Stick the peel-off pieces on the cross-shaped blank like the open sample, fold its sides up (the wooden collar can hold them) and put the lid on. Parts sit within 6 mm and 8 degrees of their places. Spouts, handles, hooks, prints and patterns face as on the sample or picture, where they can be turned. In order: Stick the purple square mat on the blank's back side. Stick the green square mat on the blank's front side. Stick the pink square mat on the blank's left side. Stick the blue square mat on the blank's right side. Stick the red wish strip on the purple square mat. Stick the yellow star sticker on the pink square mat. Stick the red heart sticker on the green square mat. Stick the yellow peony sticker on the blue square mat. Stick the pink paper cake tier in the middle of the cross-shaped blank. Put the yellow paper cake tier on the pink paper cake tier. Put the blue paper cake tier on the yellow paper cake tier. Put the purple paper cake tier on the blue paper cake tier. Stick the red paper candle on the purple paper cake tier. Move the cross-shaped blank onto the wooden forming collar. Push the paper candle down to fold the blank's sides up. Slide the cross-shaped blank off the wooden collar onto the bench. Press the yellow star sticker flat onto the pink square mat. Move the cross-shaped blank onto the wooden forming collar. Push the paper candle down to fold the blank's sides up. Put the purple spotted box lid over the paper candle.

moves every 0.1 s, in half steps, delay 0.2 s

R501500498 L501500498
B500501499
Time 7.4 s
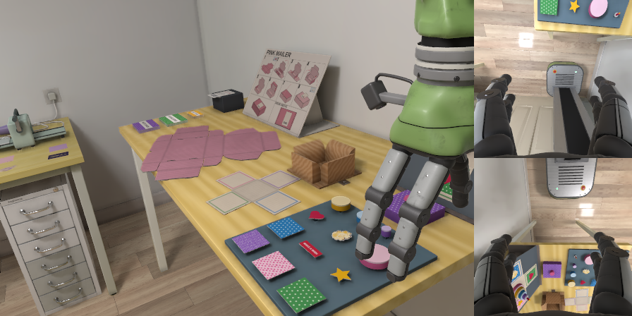C523 R618558363500600500413500451126t518426647i518574647m482574647r482426647e659521303 L546557324500600500587500549126t518574647i518426647m482426647r482574647e571520256

B501505497
B502511493
R497498498 B503517490
B504522487
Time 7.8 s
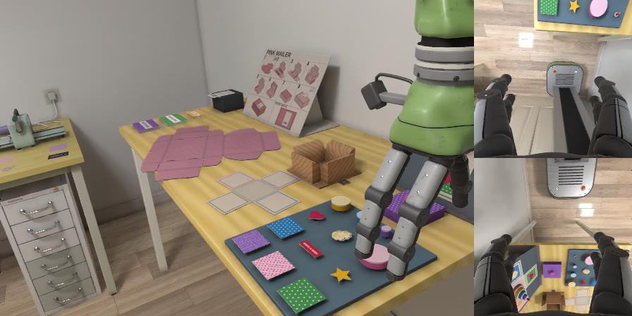C523 R618558362500600500413500451126t518426647i518574647m482574647r482426647e659521302 L546557325500600500587500549126t518574647i518426647m482426647r482574647e570520256

L493500496 B505528483
B506533480
B507537477
B508542474
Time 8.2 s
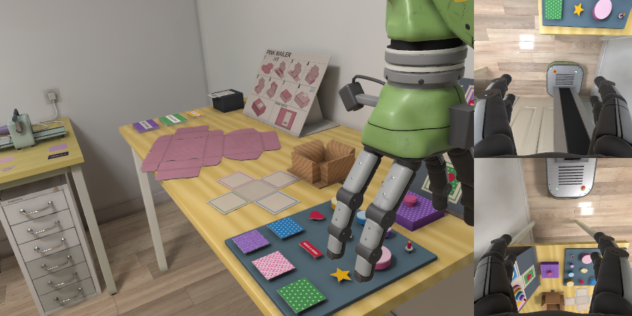C523 R611558358500600500410500456126t518426647i518574647m482574647r482426647e648521296 L537557324500600500590500544126t518574647i518426647m482426647r482574647e558520255

B509546472
B510550470
B511553467
B512557465
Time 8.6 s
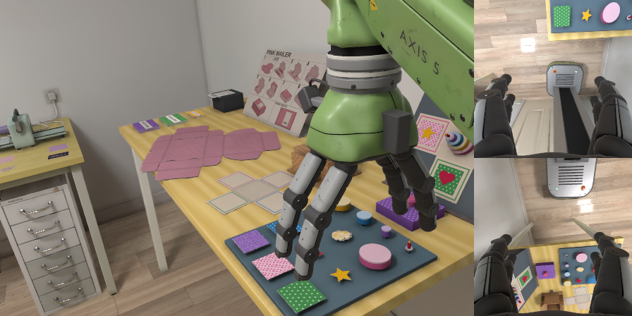C523 R602558354500600500407500462126t518426647i518574647m482574647r482426647e637521290 L525557325500600500593500538126t518574647i518426647m482426647r482574647e544520255

B512560463
B513563461
B513564460
B514566460
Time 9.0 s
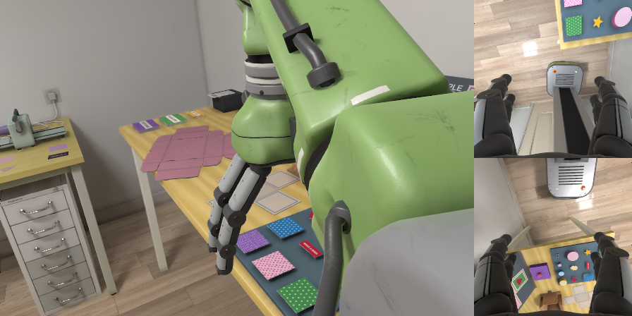C523 R585558348500600500403500474126t518426647i518574647m482574647r482426647e610521280 L505557328500600500597500526126t518574647i518426647m482426647r482574647e513520257

B514567459
B514568458
B514568457
B514568458
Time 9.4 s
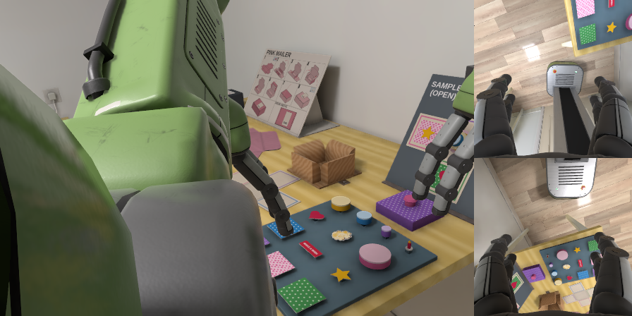C523 R569558344500600500401500484126t518426647i518574647m482574647r482426647e590521274 L488557333500600500599500516126t518574647i518426647m482426647r482574647e491520260

B514568458
B514567459
B514565460
B513563461
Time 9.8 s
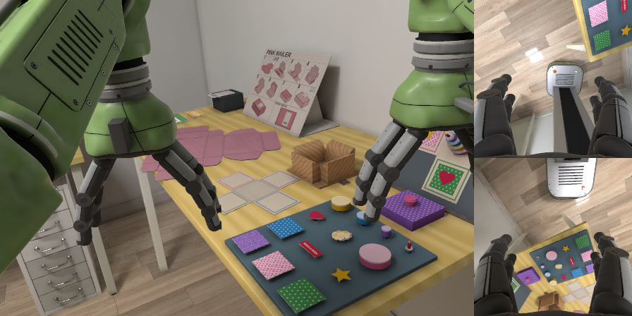C523 R548558341500600500400500498126t518426647i518574647m482574647r482426647e556521269 L467557342500600500600500501126t518574647i518426647m482426647r482574647e456520271

B513562462
B512559464
B511555466
B510552468
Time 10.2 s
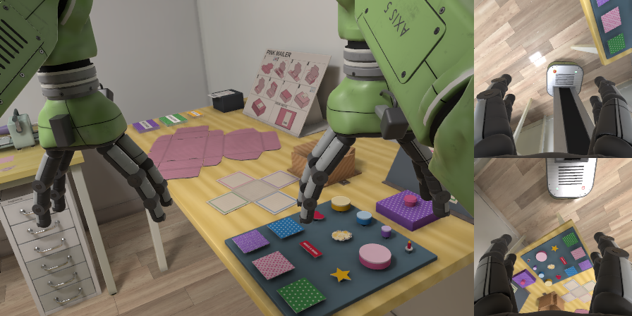C523 R533558342500600500400500508126t518426647i518574647m482574647r482426647e537521269 L452557351500600500600500491126t518574647i518426647m482426647r482574647e438520279

B510548470
B509544472
B507539475
B506535479
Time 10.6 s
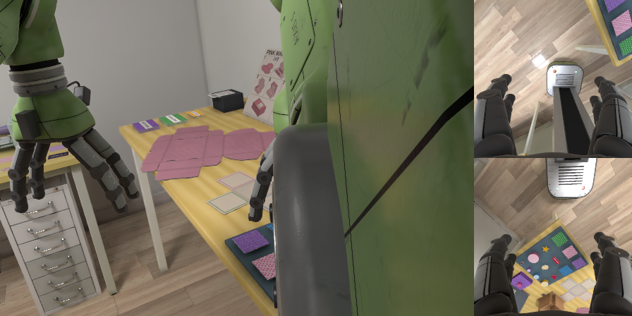C523 R520558343500600500402500518126t518426647i518574647m482574647r482426647e516521271 L440557360500600500598500482126t518574647i518426647m482426647r482574647e418520290

B506530482
B505525485
B503519488
B502514491
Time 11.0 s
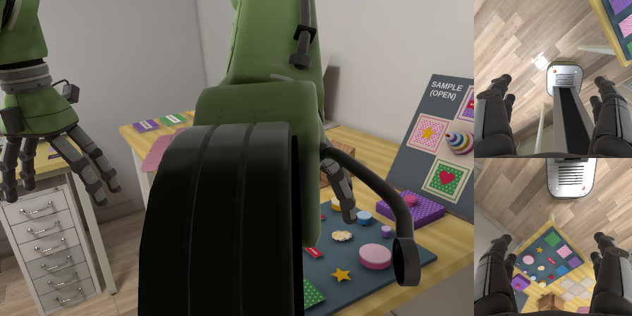C523 R511558345500600500403500524126t518426647i518574647m482574647r482426647e502521273 L432557367500600500597500476126t518574647i518426647m482426647r482574647e405520299

B502509495
B501504498
B502504497
B505508493
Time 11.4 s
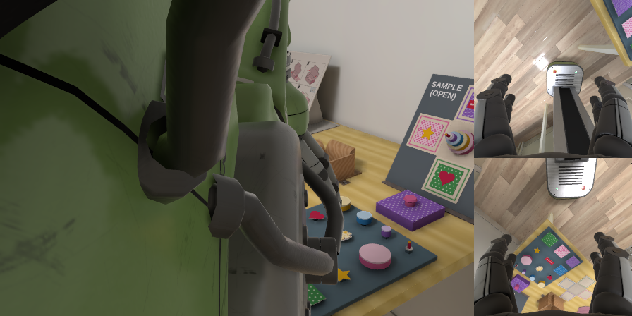C523 R507558346500600500403500526126t518426647i518574647m482574647r482426647e495521274 L429557369500600500597500474126t518574647i518426647m482426647r482574647e400520303

B510515487
B514521482
B518527477
B521532473
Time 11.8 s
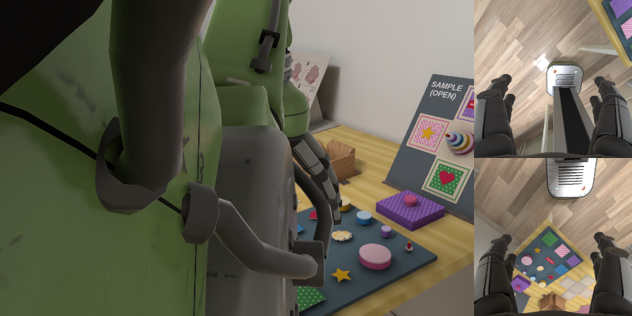C523 R507558347500600500404500528126t518426647i518574647m482574647r482426647e493521276 L430556372499600501596501471126t518574647i518426647m482426647r482574647e398520307

B524537469
B527541465
B531545461
B534548458
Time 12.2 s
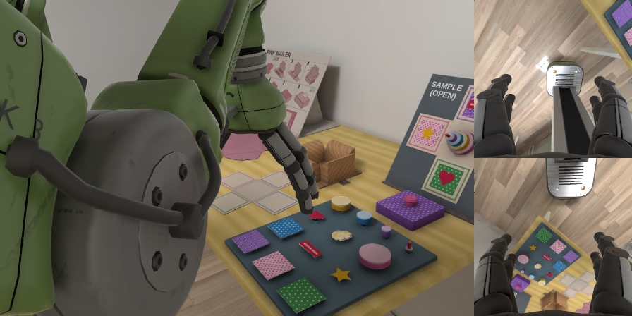C523 R500558356500600500407500538126t518426647i518574647m482574647r482426647e479521287 L426557389500600500593500462126t518574647i518426647m482426647r482574647e388520327

B536551455
B538554452
B540557450
B541559449
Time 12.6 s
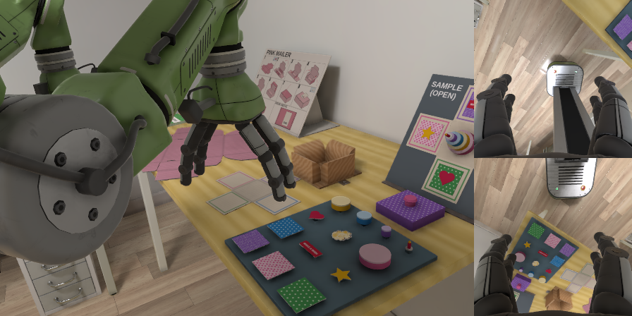C523 R495558367500600500412500548126t518426647i518574647m482574647r482426647e468521298 L425557408500600500588500452126t518574647i518426647m482426647r482574647e381520347

B542560448
B542561447
B542560447
B542560448
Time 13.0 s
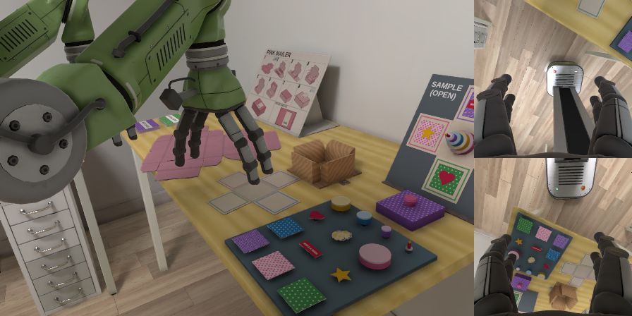C523 R489558384500600500422500562126t518426647i518574647m482574647r482426647e449521324 L427557437500600500578500437126t518574647i518426647m482426647r482574647e373520388

B541559449
B540557450
B539554452
B537552454
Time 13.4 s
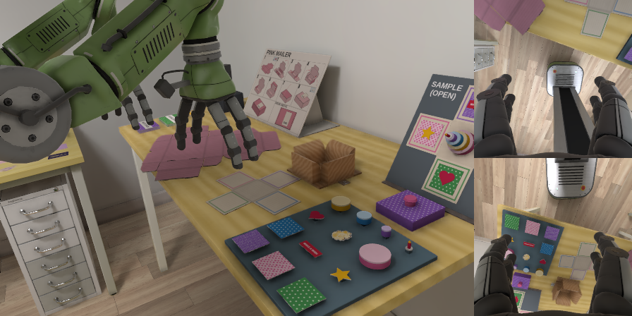C523 R486558400500600500432500574126t518426647i518574647m482574647r482426647e438521346 L433557462500600500567500426126t518574647i518426647m482426647r482574647e373520422

B534550457
B531546460
B528541464
B525537468
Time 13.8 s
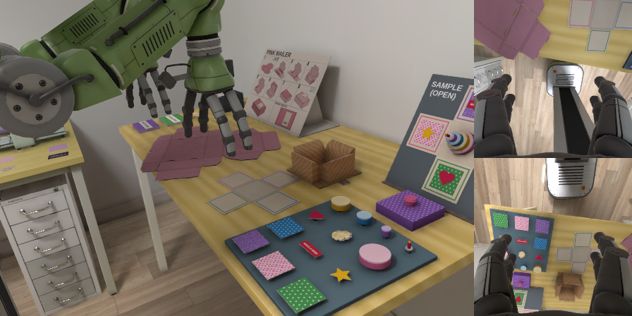C523 R487558414500600500443500582126t518426647i518574647m482574647r482426647e431521367 L442557482500600500557500418126t518574647i518426647m482426647r482574647e376520450

B521532473
B517527477
B514521482
B510515487
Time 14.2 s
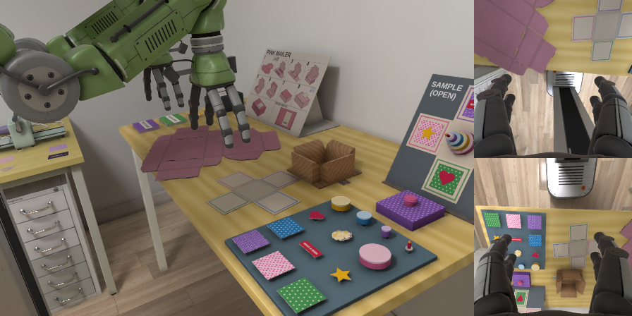C523 R487558423500600500450500586126t518426647i518574647m482574647r482426647e428521380 L448557494500600500550500413126t518574647i518426647m482426647r482574647e381520468

B506510492
B503504496
hold
hold
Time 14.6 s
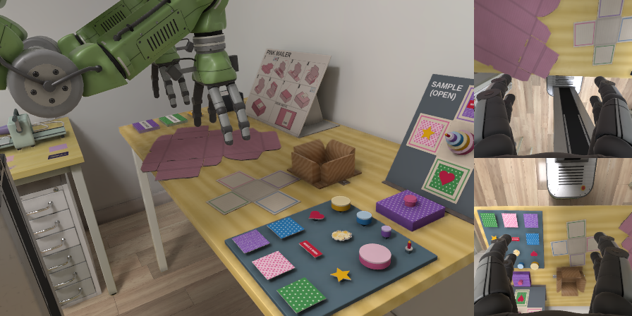C523 R488558426500600500452500588126t518426647i518574647m482574647r482426647e427521385 L451557498500600500548500412126t518574647i518426647m482426647r482574647e382520474

hold
hold
hold
hold
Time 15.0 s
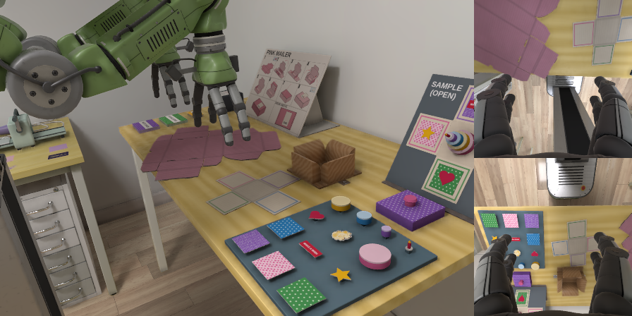C523 R488558425500600500452500588126t518426647i518574647m482574647r482426647e428521385 L451557497500600500548500412126t518574647i518426647m482426647r482574647e383520474

E492505
E469520
E441537
E422549
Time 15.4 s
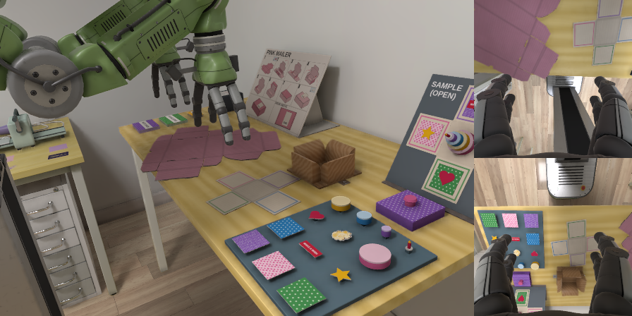C523 R488558425500600500452500588126t518426647i518574647m482574647r482426647e428521385 L451557498500600500548500412126t518574647i518426647m482426647r482574647e383520474

E425547
E448533
hold
hold
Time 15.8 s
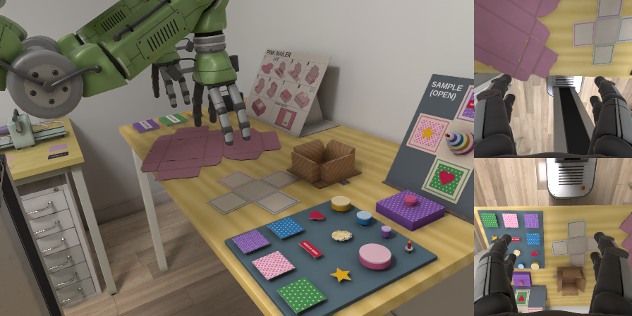C523 R488558425500600500452500588126t518426647i518574647m482574647r482426647e428521385 L451557498500600500548500412126t518574647i518426647m482426647r482574647e383520474

hold
hold
hold
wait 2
R503500496
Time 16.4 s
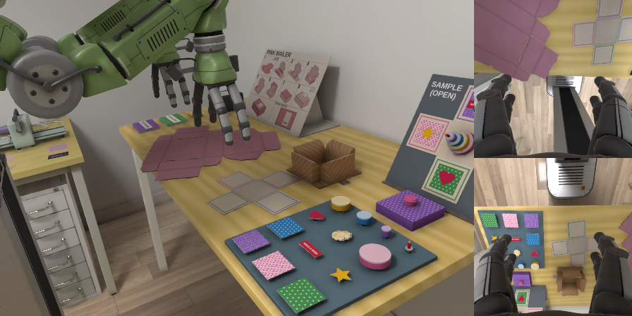C523 R488558425500600500452500588126t518426647i518574647m482574647r482426647e428521385 L451557498500600500548500412126t518574647i518426647m482426647r482574647e383520474

R510504489498500498500
R521510481495502493500
R536516469494502489500
R545520459492504488500
R551524450490504488500
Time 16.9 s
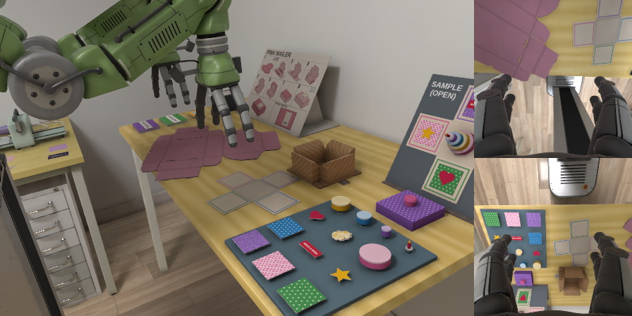C523 R491559423502600498452502588126t518426647i518574647m482574647r482426647e428522385 L451557498500600500548500412126t518574647i518426647m482426647r482574647e383520474

R554530442488504488500
R551536438489502490500
R498500500500500500500
hold
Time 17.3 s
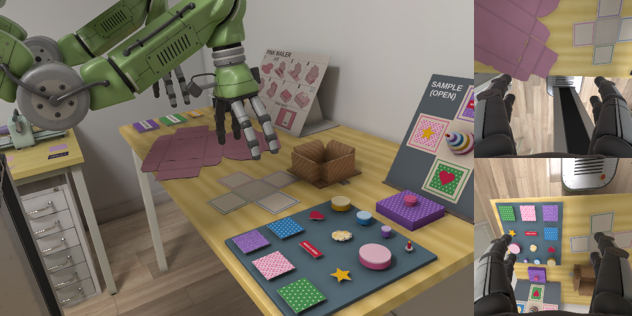C523 R502565413510599491455512589126t518426647i518574647m482574647r482426647e430527387 L451557498500600500548500412126t518574647i518426647m482426647r482574647e383520474

hold
hold
R498498500
hold
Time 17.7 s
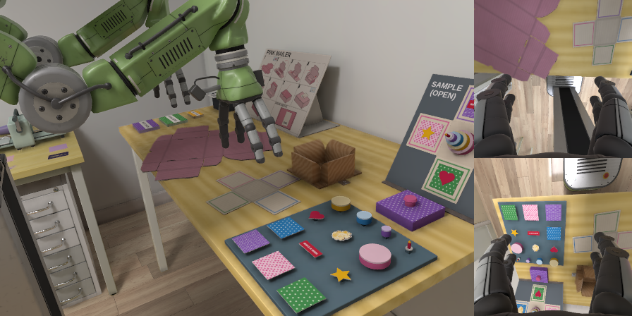C523 R502565413510599491455512589126t518426647i518574647m482574647r482426647e430527387 L451557498500600500548500412126t518574647i518426647m482426647r482574647e383520474

hold
hold
hold
R497512495t500502500i500498500m500498500r500502500
R495530491502500502500t500508500i500492500m500492500r500508500
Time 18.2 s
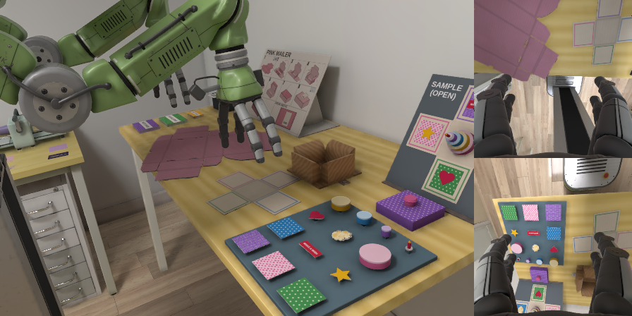C523 R502565413510599491455512589126t518426647i518574647m482574647r482426647e430527387 L451557498500600500548500412126t518574647i518426647m482426647r482574647e383520474

R494552487505500505500t500512500i500488500m500488500r500512500
R491570482505500505500t500511500i500489500m500489500r500511500
R498500500500500500500t500508500i500489500m500489500r500511500
Rt500506500i500489500m500489500r500511500
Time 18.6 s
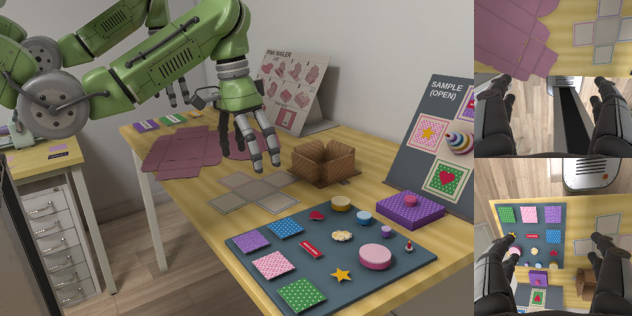C523 R501571411508599493455510589116t518434647i518566647m482566647r482434647e428531386 L451557498500600500548500412126t518574647i518426647m482426647r482574647e383520474

Rt500505500i500489500m500489500r500511500
R498500500t500505500i500489500m500489500r500511500
Rt500507500i500489500m500489500r500511500
Rt500508500i500489500m500489500r500511500
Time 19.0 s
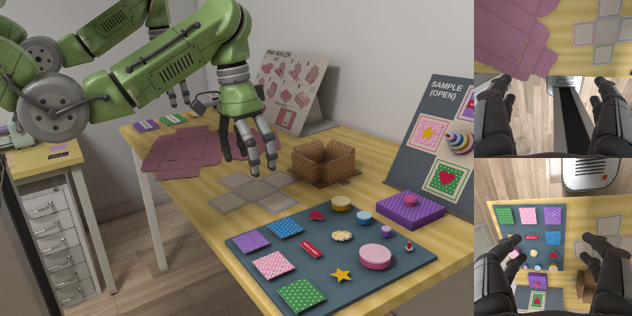C523 R501571411508599493455510589091t518444647i518551647m482551647r482449647e428531386 L451557498500600500548500412126t518574647i518426647m482426647r482574647e383520474

Rt500509500i500489500m500489500r500511500
Rt500509500i500495500m500495500r500505500
R498500500t500509500i500495500m500495500r500505500
R496504499t500508500
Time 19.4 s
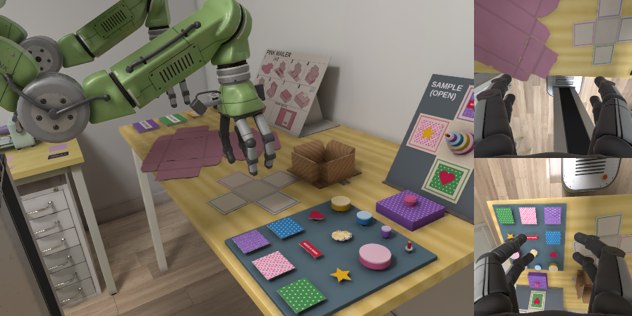C523 R501571411508599493455510589072t518452647i518540647m482540647r482460647e428531386 L451557498500600500548500412126t518574647i518426647m482426647r482574647e383520474

R496512499t500504500
R494520501502500502500t500505500e498520500 Le500498500
R494526501t500504499i500494499m500494499r500506499
R494532501502500502500t500508498i500487497m500487497r500513497
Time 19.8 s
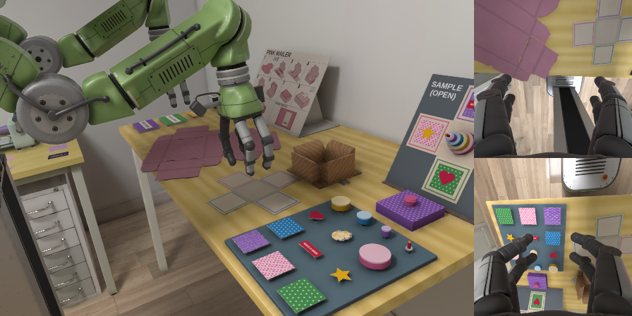C523 R501573411507599493455510589058t518462647i518536647m482536647r482464647e428533386 L451557498500600500548500412126t518574647i518426647m482426647r482574647e383520474

R491536503504500503500t500501500i500500499m500500499r500500499
R489538502i500504501m500504501r500496501
R489538502504500503500
R489538502504500503500
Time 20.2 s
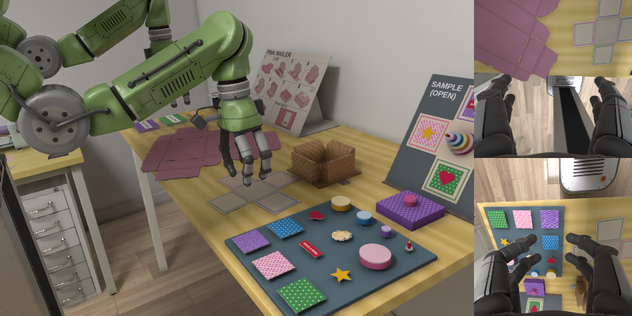C523 R499580412505600495455507589046t518467646i518529645m482529645r482471645e427537385 L451557498500600500548500412126t518574647i518426647m482426647r482574647e383520474

R489534502504502503500i500501500m500501500r500499500
R489530504504502503500
R489526504504500503500
R491520503
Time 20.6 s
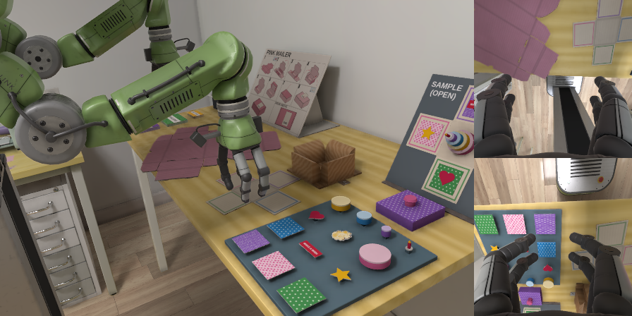C523 R497587412503600497455504589053t518465647i518535647m482535647r482465647e425539385 L451557498500600500548500412126t518574647i518426647m482426647r482574647e383520474

R491516503502500502500
R493512503504500503500
R494508501
R496504501502500502500
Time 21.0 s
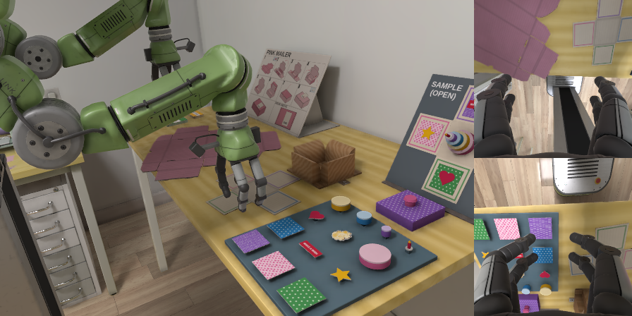C523 R496592413501600499455502589053t518465647i518535647m482535647r482465647e424541385 L451557498500600500548500412126t518574647i518426647m482426647r482574647e383520474

R496502501
hold
hold
hold
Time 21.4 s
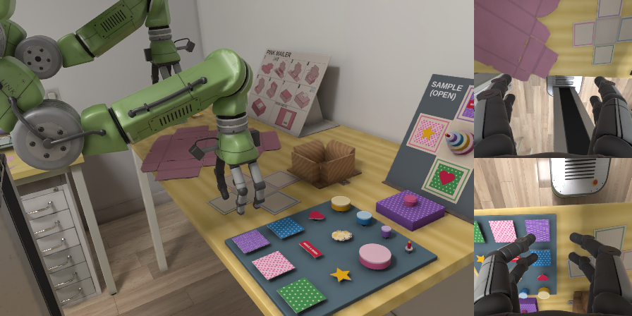C523 R495594414500600500455500589053t518465647i518535647m482535647r482465647e424541385 L451557498500600500548500412126t518574647i518426647m482426647r482574647e383520474

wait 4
R502506490
R504512478
R510522465e495514503
R513530460e497516506
R512534467e497514504 Le502500500
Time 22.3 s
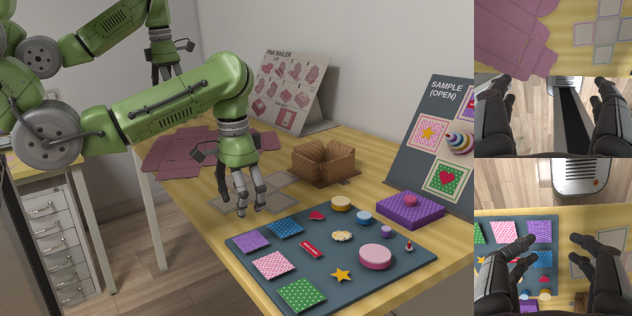C523 R495595412500600500455500589053t518465647i518535647m482535647r482465647e424541385 L451557498500600500548500412126t518574647i518426647m482426647r482574647e383520474

R506532477
R502524488
R499516496
R498508500
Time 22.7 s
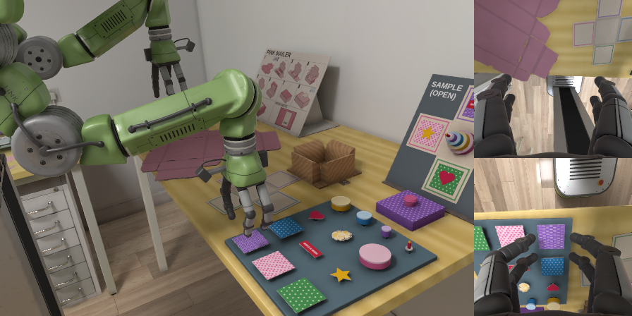C523 R498603404499600500455500589053t518465647i518535647m482535647r482465647e423544386 L451557498500600500548500412126t518574647i518426647m482426647r482574647e383520474

R498504502
R500502500
hold
hold
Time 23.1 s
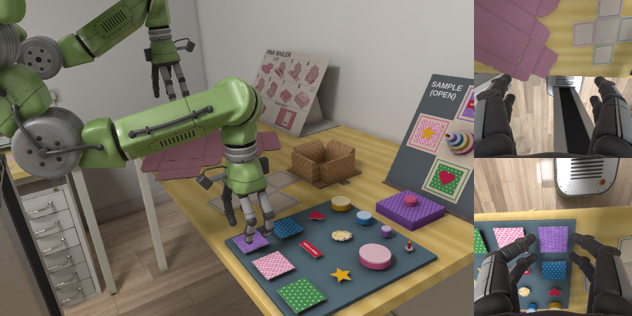C523 R498605404500600500455500589053t518465647i518535647m482535647r482465647e423545386 L451557498500600500548500412126t518574647i518426647m482426647r482574647e383520474

hold
R500510502t500503499i500497499m500497499r500503499
R502520502500500498500t500510498i500486497m500486497r500514497
R500522502t500503499i500496499m500496499r500504499
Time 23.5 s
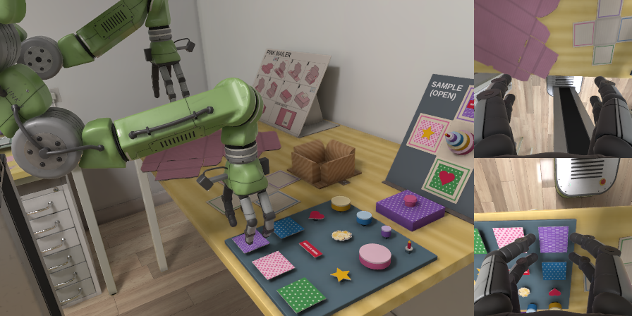C523 R498605404500600500455500589053t518465647i518535647m482535647r482465647e423545386 L451557498500600500548500412126t518574647i518426647m482426647r482574647e383520474

R498522500t500510498i500485497m500485497r500515497
R498518500t500497502i500505502m500505502r500495502
R498512500t500497502
R500508500t500494501
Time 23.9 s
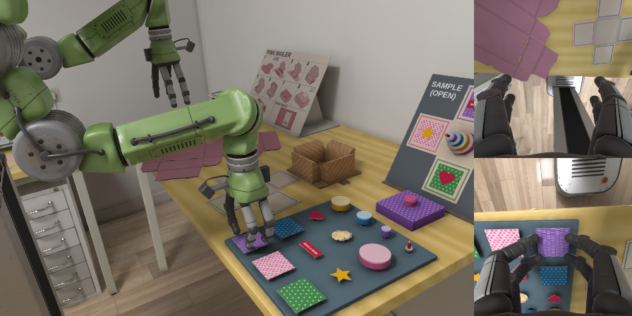C523 R498610405500600500455500589034t518474645i518524645m482524645r482476645e423546386 L451557498500600500548500412126t518574647i518426647m482426647r482574647e383520474

R498508500i500506501m500505501r500495501
Rm500505501r500495501
Ri500506501
Ri500507501m500506500r500494500
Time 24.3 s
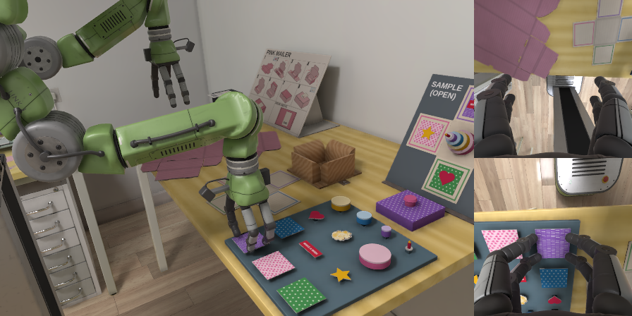C523 R498611405501600500455500589043t518468646i518528646m482528646r482472646e423546386 L451557498500600500548500412126t518574647i518426647m482426647r482574647e383520474

Ri500508502m500506501r500493501
Rm500506501r500493501
R498502500i500508502m500506501r500499500
R496498499t500502500i500502501m500501501r500503500
R496496499t500504500i500498501m500495500r500505500
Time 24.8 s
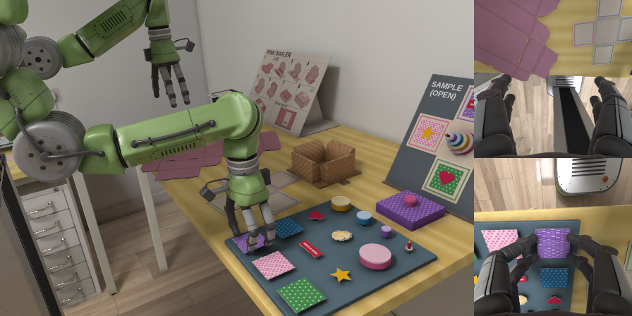C523 R499611405501600501455500589044t518468646i518529646m482530646r482466647e423546386 L451557498500600500548500412126t518574647i518426647m482426647r482574647e383520474

Rt500504500i500495500m500495500r500505500
R500498500t500504500i500495500m500495500r500505500
Rt500502500i500496499m500496499r500504499
Rt500503500i500494499m500494499r500506499
